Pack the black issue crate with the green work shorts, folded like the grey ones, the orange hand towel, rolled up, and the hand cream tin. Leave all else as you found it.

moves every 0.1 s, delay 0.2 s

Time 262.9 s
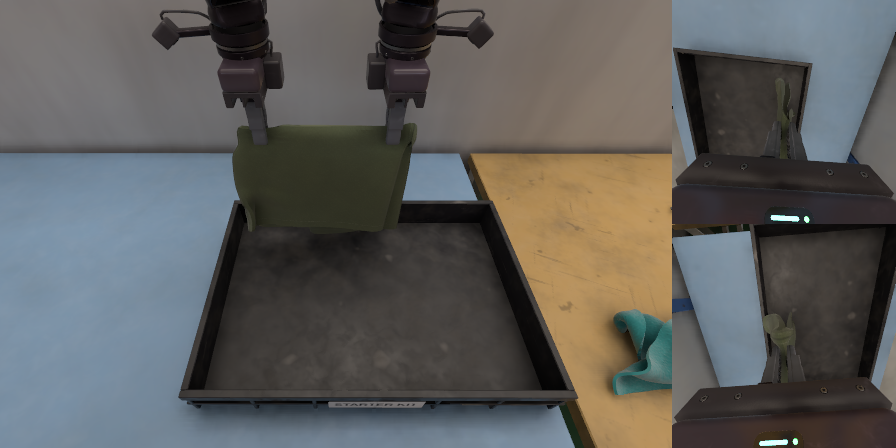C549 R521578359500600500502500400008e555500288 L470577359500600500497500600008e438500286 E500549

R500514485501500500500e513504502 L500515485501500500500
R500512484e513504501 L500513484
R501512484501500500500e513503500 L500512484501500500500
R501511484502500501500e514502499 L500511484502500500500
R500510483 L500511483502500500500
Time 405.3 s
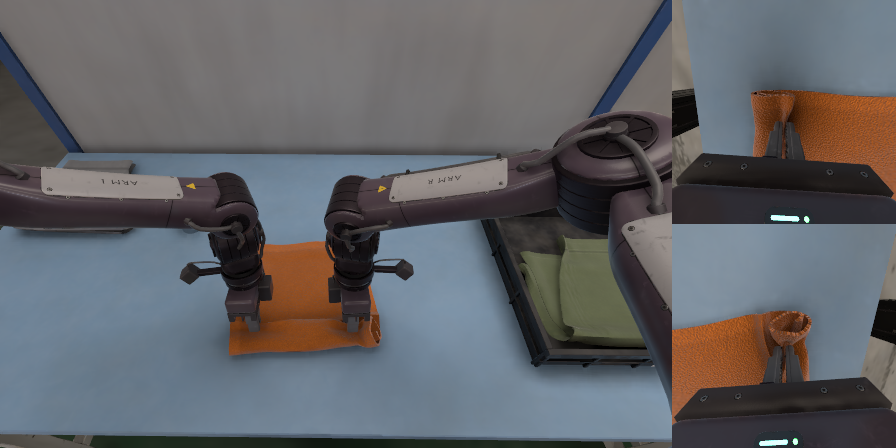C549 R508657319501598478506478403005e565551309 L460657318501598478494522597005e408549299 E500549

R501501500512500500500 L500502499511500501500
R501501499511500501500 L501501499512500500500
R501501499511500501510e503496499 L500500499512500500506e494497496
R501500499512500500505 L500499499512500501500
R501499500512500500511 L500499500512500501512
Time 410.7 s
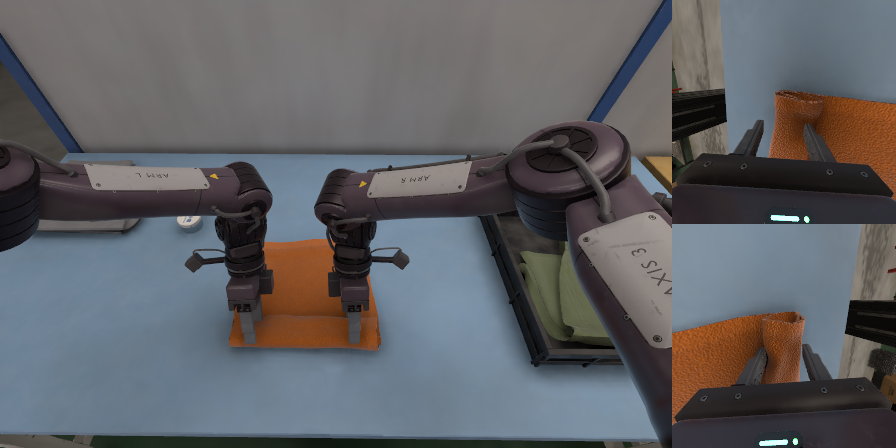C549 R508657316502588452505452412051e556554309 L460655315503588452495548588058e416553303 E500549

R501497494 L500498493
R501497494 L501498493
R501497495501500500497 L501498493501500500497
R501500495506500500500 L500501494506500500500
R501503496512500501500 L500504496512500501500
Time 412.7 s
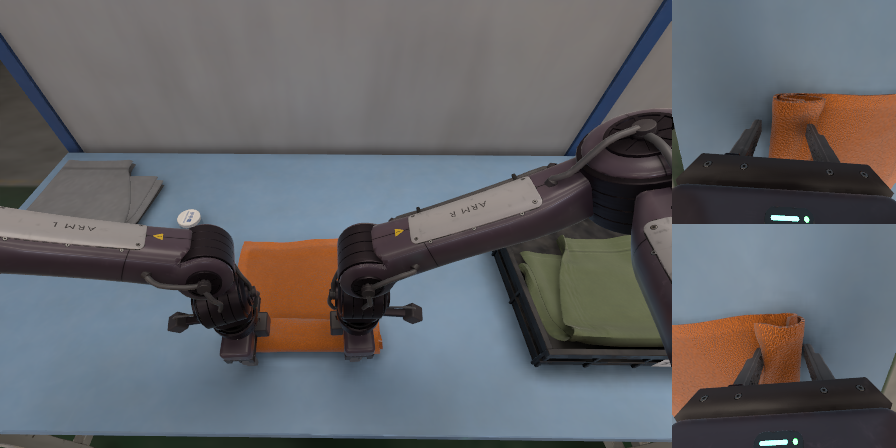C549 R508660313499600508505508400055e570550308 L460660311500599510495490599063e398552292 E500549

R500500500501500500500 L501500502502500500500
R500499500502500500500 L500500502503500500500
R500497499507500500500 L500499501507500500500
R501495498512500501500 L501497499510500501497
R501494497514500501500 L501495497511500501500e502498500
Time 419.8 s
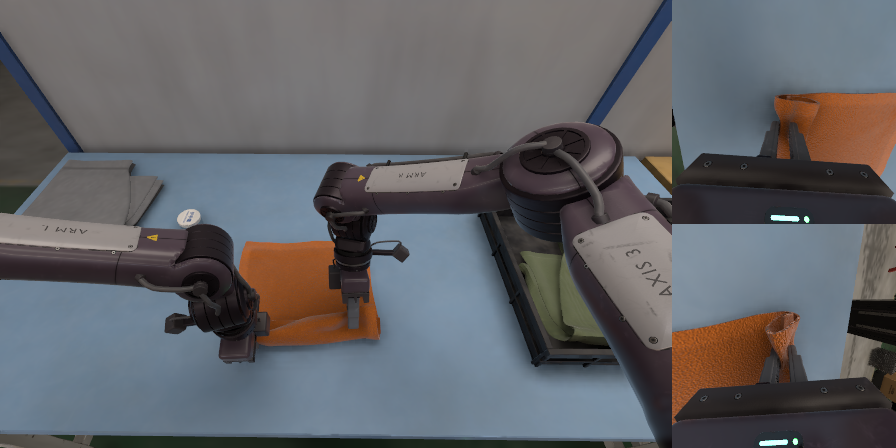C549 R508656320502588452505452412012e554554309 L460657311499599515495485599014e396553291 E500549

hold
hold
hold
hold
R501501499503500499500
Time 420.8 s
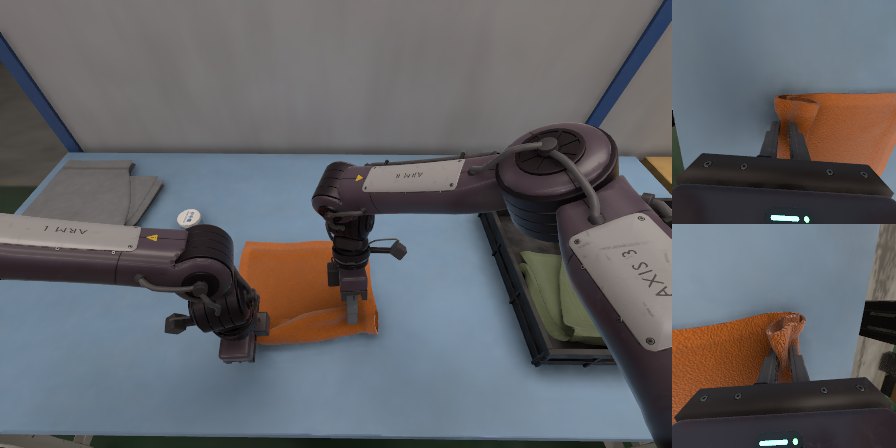C549 R508658323503591459505459409022e554554309 L460657311499599515495485599014e397553291 E500549

R501501502507500500500
R500501502507500501506e507495500 L500500499
R500498504507500501500
R501500502507500500506
R501500502507500500500
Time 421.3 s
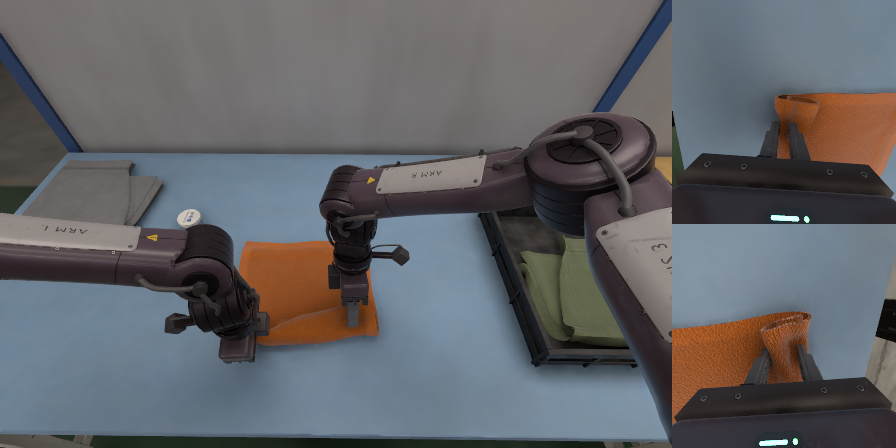C549 R508658325502596471505471404037e559551309 L460657311499599515495485599014e396553291 E500549

R501499503507500501500
R500499503507500501500
R500499502508500500497
R501498501511500500509
R501497500515500501500
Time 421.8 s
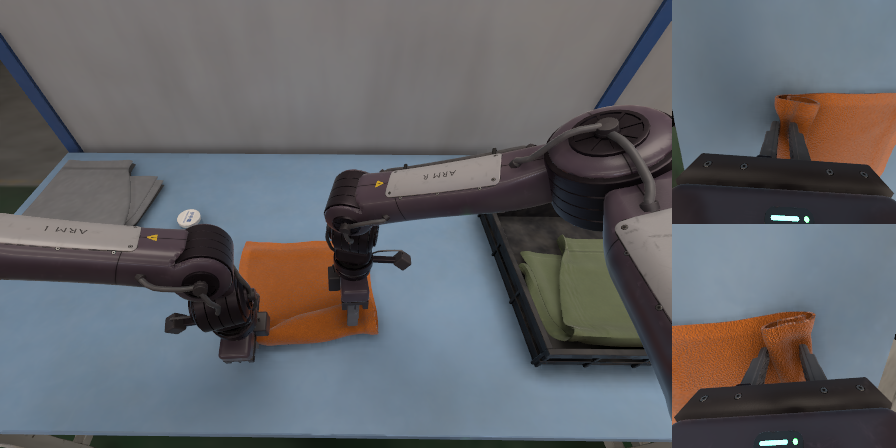C549 R508658327501599485505484401043e563549309 L460657311499599515495485599014e396553291 E500549

R501496499517500501500
R501496498516500501500
R501496498516500501500
R501496498517500501497
R501496498517500501500
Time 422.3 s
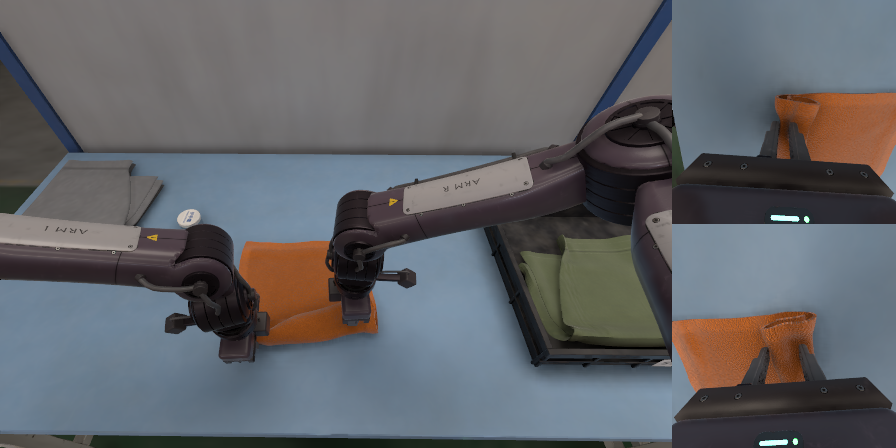C549 R508657327499599513505513401042e568547308 L460657311499599515495485599014e396553291 E500549

R501496498516500500500
R501496497516500500496e491498501
R500496497515500501500e489500502
R500497498509500501500
R500499499503500500500
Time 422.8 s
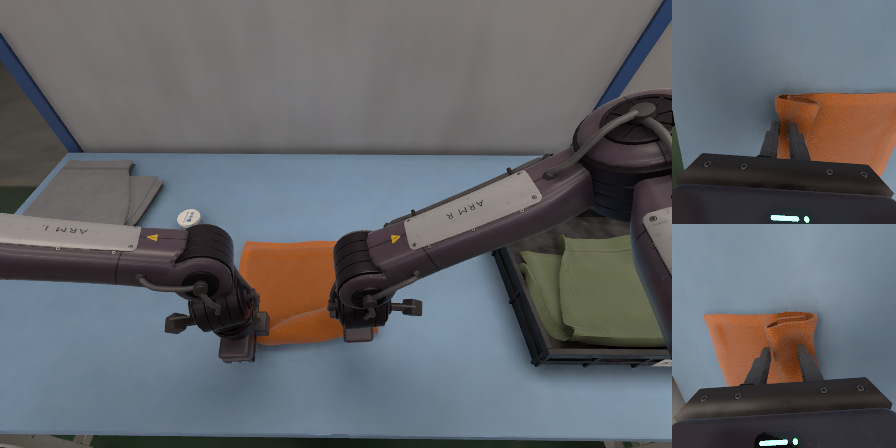C549 R508654326498590543505543410038e567545308 L460657311499599515495485599014e396553291 E500549

R501500499
R501500499
R501500499500500500503
hold
hold
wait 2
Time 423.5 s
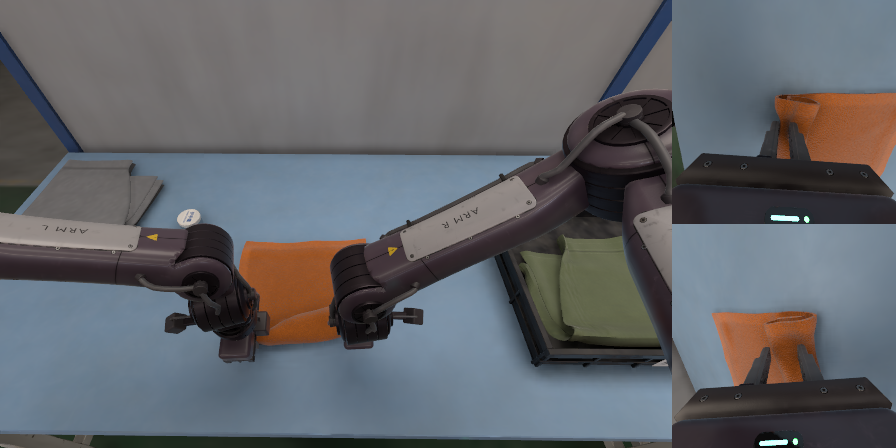C549 R508654326498588548505548412038e566546308 L460657312499599515495485599014e396553291 E500549

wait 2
R500500497501500500497
R500500495502500501500
R500501495502500501500
R501501495502500500500
R501502495
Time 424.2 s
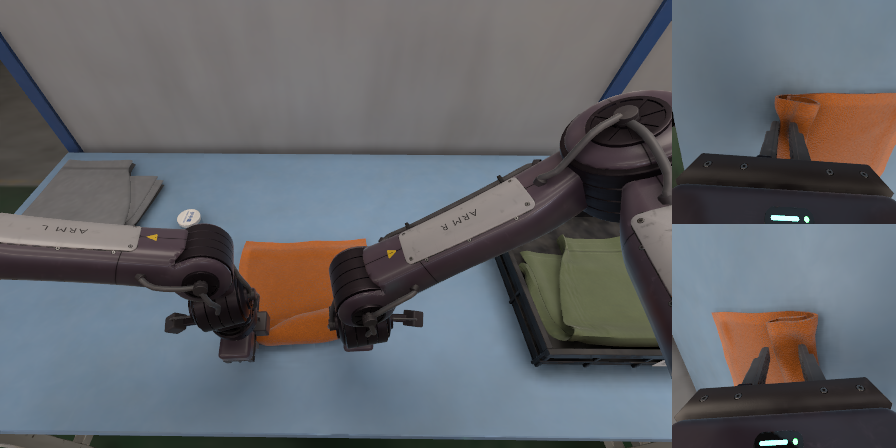C549 R507654325497587549505549413041e565546309 L460657311499599515495485599014e396553291 E500549

R501502495502500500497
R501502495
R501502495501500500497
R501503495498500500500
R500503496494500500497
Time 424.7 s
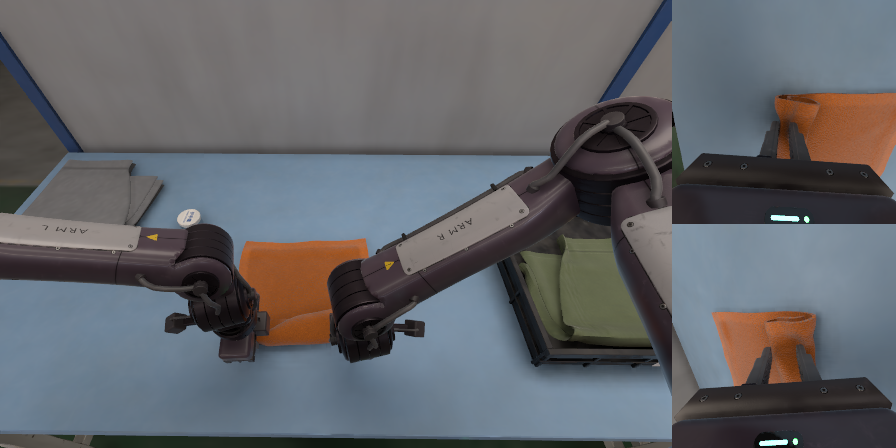C549 R508655323497586552505552415034e564548309 L460657312499599515495485599014e396553291 E500549

R501503497489500500500
R501503499484500499497
R501502499483500499500e509494498
R500502500484500500497
R500502500484499500500
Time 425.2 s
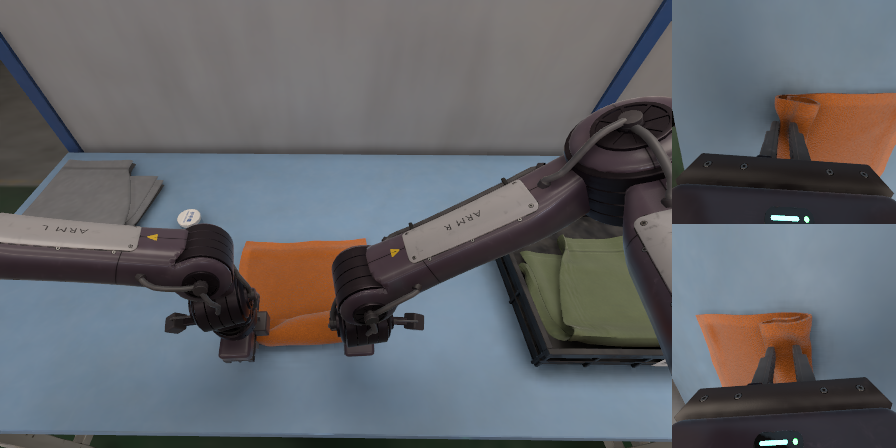C549 R508656322498592538505538408024e567547309 L460657312499599515495485599014e396553291 E500549

R500501500484499499497
R501501500484500499500
R500501499485500499497
R500500499485500499500
R501499499484500500497
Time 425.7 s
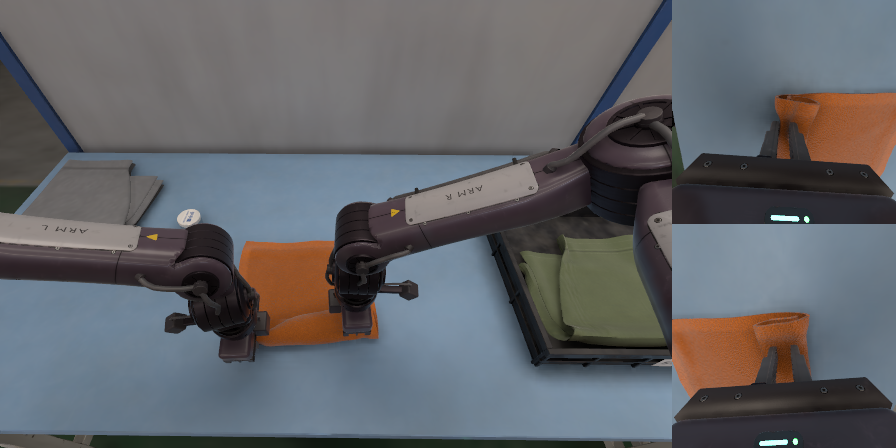C549 R508657322500600508506508400018e569547308 L460657312499599515495485599014e396553291 E500549

R501498499484500500500
R501498499484500499497
R501498499484500499500
R501498499484500499500
R501499499484500499500
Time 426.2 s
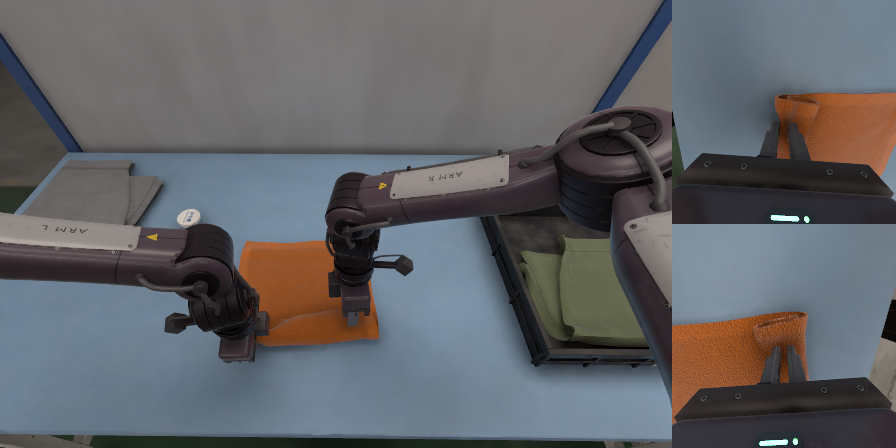C549 R508657322501597477506477403010e564550309 L460657311499599515495485599014e396553291 E500549

R501498499485500499507
R500497498491500499500
R500497496497500500514
R502498494
R502498495501500500516
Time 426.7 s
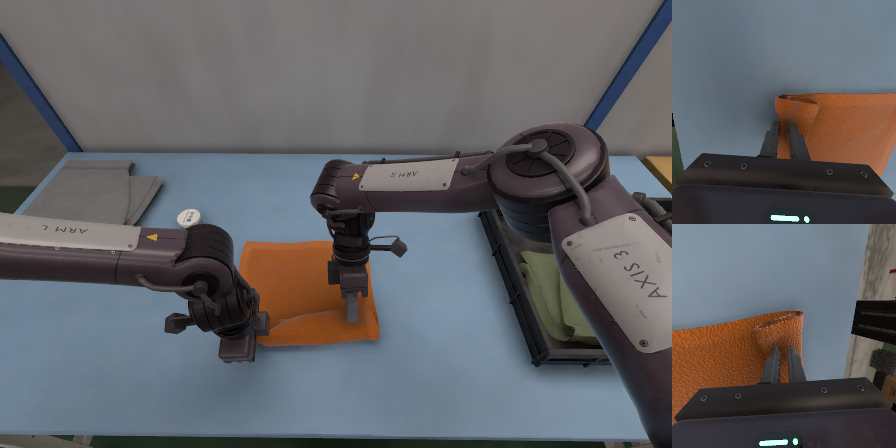C549 R508656322503588452505452412009e551554309 L460657311499599515495485599014e397553291 E500549

R502498496
R501498495500500500507
R501498495
R501497495500500500507
R501497495
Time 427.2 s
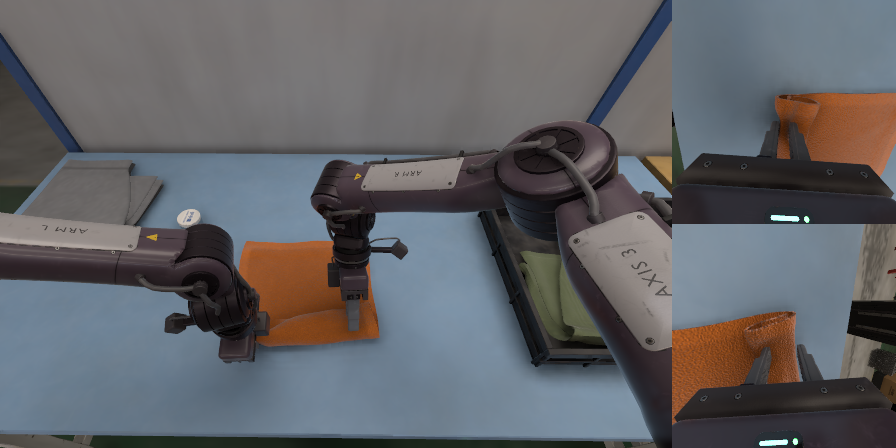C549 R508655320503588452505452412038e553554309 L460657311499599515495485599014e396553291 E500549

R501498495e499497500
R501498495
R501498495501500500500
R502501496507500500500
R502503497513500501497
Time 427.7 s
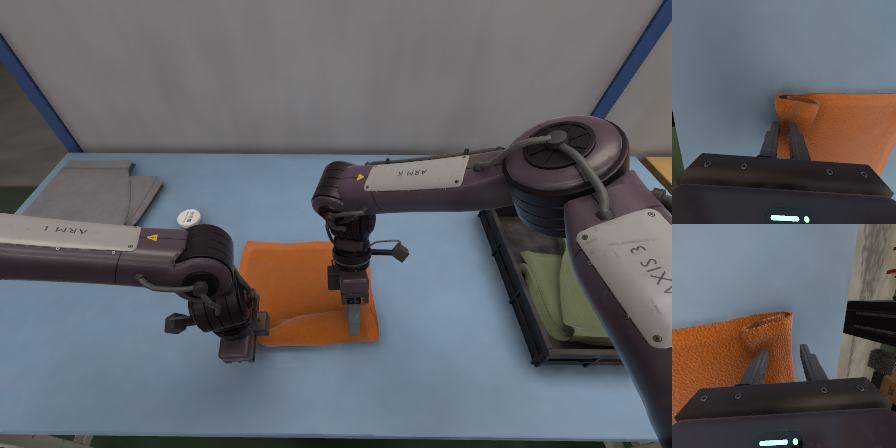C549 R508654318503588452505452412045e555552309 L460657311499599515495485599014e396553291 E500549

R501504498516500501500
R501504498517500501500
R500503499517500501500
R500503499516500501497
R500504499516500501500
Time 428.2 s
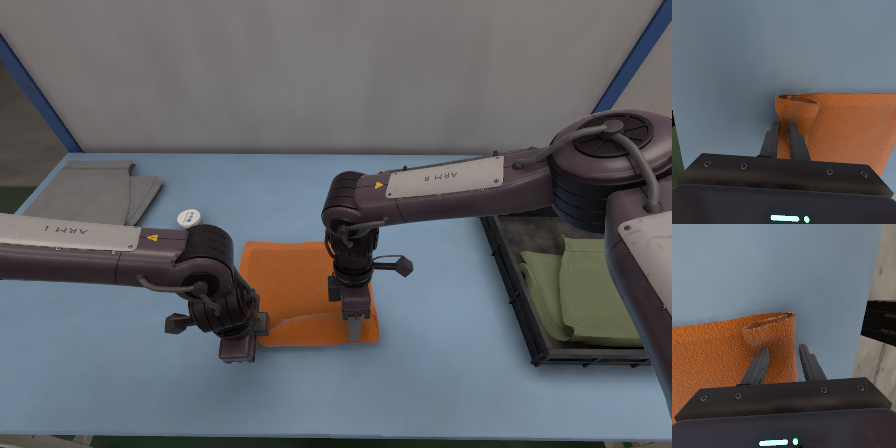C549 R508656317502597474506474404042e565550309 L460657311499599515495485599014e396553291 E500549

R501504499517500501500e506495499
R501504499517500501497
R501503500516500501500
R501503500516500501500
R501502500515500501500
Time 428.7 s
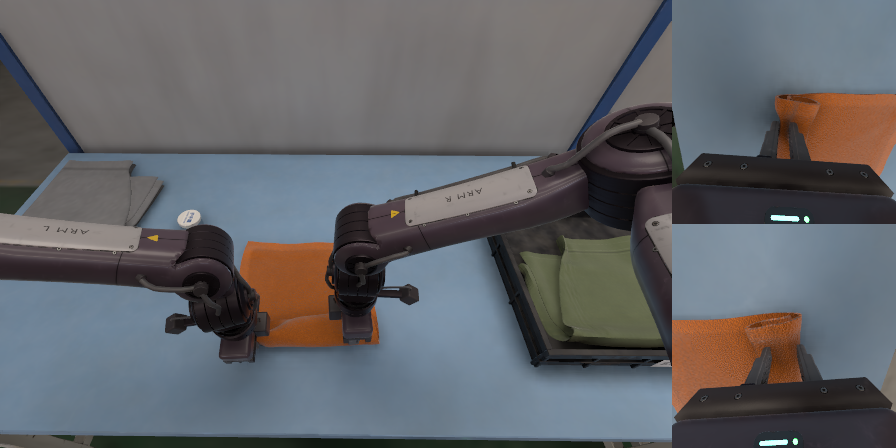C549 R508658317500600506506506400036e569548308 L460657311499599515495485599014e396553291 E500549

R501502499509500501500
R501502499503500500500
R501502499500500500503
R501502499500500500500
hold
